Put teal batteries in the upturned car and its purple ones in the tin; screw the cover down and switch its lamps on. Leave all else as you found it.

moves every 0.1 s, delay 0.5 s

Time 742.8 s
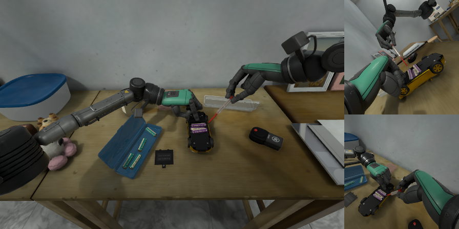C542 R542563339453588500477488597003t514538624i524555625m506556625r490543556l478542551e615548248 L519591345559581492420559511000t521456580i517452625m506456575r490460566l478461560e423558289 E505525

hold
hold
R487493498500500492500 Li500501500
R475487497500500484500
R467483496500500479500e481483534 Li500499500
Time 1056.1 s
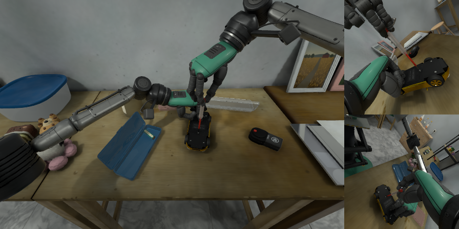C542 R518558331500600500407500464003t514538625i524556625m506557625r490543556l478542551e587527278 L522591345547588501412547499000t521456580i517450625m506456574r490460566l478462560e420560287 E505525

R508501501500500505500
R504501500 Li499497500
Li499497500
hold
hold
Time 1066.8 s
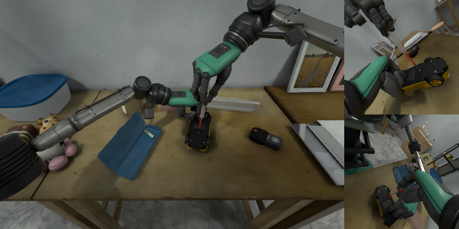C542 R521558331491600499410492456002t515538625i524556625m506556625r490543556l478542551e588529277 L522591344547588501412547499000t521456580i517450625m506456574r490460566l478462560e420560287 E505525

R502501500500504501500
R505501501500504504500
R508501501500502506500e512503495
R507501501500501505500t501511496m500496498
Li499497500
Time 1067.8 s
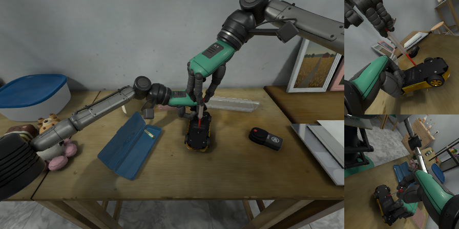C542 R518558331498600500408498461003t515538624i524556625m506556625r490543556l478542551e586526278 L522591344547588501412547499000t521456580i517450625m506456574r490460566l478462560e420560287 E505525

R494502499500500496500
R493502499500504495500
R496501500501507497500
R498501500500504498500
R501501500500498501500
R509501501499497506500
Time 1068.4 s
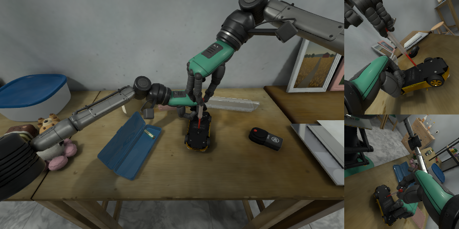C542 R518558331500600500408499461003t515538624i524556625m506556625r490543556l478542551e586526278 L522591344547588501412547499000t521456580i517450625m506456574r490460566l478462560e420560287 E505525

R516502502499499512500
R515502501499501510500
hold
R500501501500495501500
R499501501500490500500
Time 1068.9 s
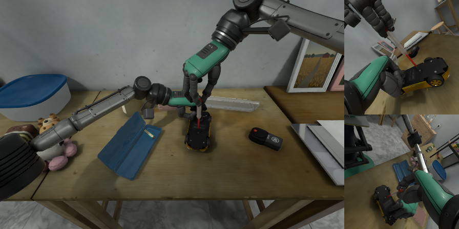C542 R517558331502600500407502464003t515539624i524556625m506556625r490543556l478542551e585525278 L522591344547588501412547499000t521456580i517449625m506456574r490460566l478462560e420560287 E505525

hold
R499501500500498499500
R492501499501501493500e493491503
R484501499502501488500e485485506 Li500497500
R486501499501499490500
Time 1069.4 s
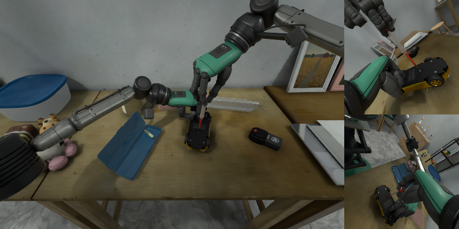C542 R521558331492600499408492461003t515538624i524556625m506556625r490543556l478542551e589529276 L522591344547588501412547499000t521456580i517450625m506456574r490460566l478462560e420560287 E505525

R494501500500498496500
R500501500500501499500
R502501500500505501500
R505501501500505504500
R509500501500502506500 Li499497500
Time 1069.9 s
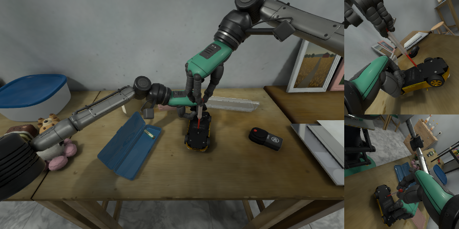C542 R517558331502600500409502458003t515538624i524556625m506556625r490543556l478542551e585526279 L522591344547588501412547499000t521456580i517450625m506456574r490460566l478462560e420560287 E505525

R508501501500500505500 Li499497500
Li499497500
hold
hold
hold
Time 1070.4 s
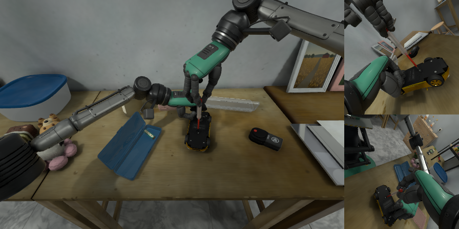C542 R517558331501600500408501461003t515538624i524556625m506557625r490543556l478542551e584526279 L522591345547588501412547499000t521456580i517450625m506456574r490460566l478462560e420560287 E505525

R500501500500506500500
R500501500500513500500
R501501500500521501500
R501501500500528501500e525497484
R500501500500537500500
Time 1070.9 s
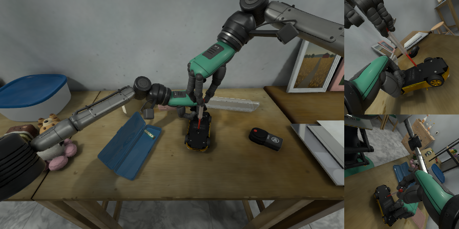C542 R519558331498600500408498460003t515538624i524556625m506557625r490543556l478542551e587527278 L522591344547588501412547499000t521456580i517450625m506456574r490460566l478462560e420560287 E505525

R500501499500544500500
R500501499500549501500e527486476
R500501499500552501500
R499501499500553501500
R498501499500553501500
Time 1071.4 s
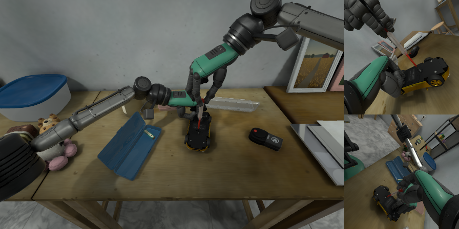C542 R519559331498600500400498491003t515539624i524556625m506557625r490543556l478542551e593527274 L522591345547588501412547499000t521456580i517450625m506456574r490460566l478462560e420560287 E505525

R498501499500553501500
R498501500500554500500e483477509
R498501501500554500500
R498501501500555499500e464475519
R499501501500555499500
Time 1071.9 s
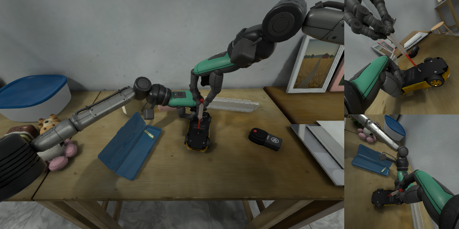C542 R518559331499600501429498570003t515539624i524556625m506557625r490543556l478542551e604519264 L522591345547588501412547499000t521456580i517450625m506456574r490460566l478462560e420560287 E505525

R499501501501555499500
R499501501501552500500e454491520
R499501501500549500500
R500501500499542499500e459489510 Li499496500
R499501500499535499500e460481503
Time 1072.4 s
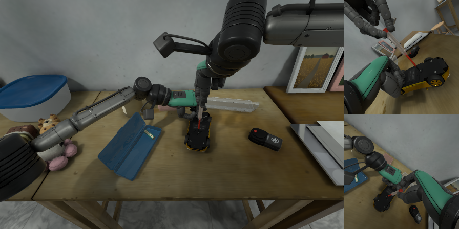C542 R518559331499600502514498599003t515538624i524556625m506557625r490543556l478542551e595509268 L522592345547588501412547499000t521456580i517450625m506456574r490460566l478462560e420561287 E505525

R500500500500527499500
R500501500500520500500e480495502
R500501501500511500500
hold
R500501500
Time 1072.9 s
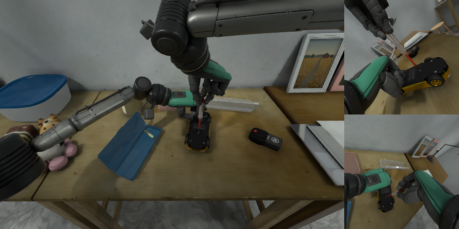C542 R518559331501600502582498557003t515538624i524555625m506557625r490543556l478542551e574503277 L522591345547588501412547499000t521456580i517450625m506456574r490460566l478462560e420560287 E505525

hold
hold
hold
hold
R500500500 Li499497500
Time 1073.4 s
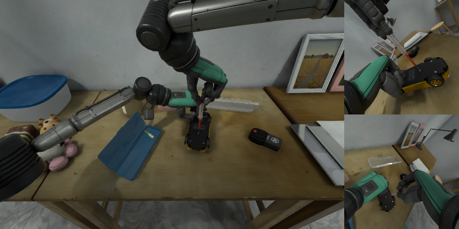C542 R517559331502600503593497536003t515538624i524555625m506557625r490543556l478542551e564499277 L522591345547588501412547499000t521456580i517449625m506456574r490460566l478462560e420560287 E505525

R500499500
R500498500500499500500
R500497500500493500500
R500497500500486500500
R501498499500477500500
R501499499500468501500
R501500499500459501500e538498486
R501500499500451500500
